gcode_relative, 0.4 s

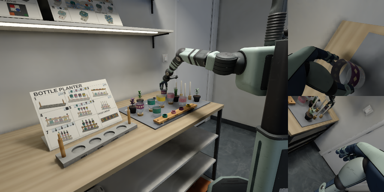R 389 -235 1132, 1 0 -100, 64 76 1, 81, tips 13 -10 103, 18 89 104, 3 90 105, -11 90 102. L 653 461 872, -1 0 -100, -86 -50 0, 59, tips 13 -5 105, 20 -79 107, 5 -74 105, -8 -34 55. Base. Camera -715 612 1218, 96 3 -28, 2 -100 -5

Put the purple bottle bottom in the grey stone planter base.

T2 G91 G1 X0.1 Y-0.2 Z-3.3 A0.0 B0.0 C0.0 S58.3
T2 M100 (thumb) 0.0 -1.8 0.0
T2 M100 (index) -0.5 -0.6 0.6
T2 M100 (middle) -0.1 1.9 0.1
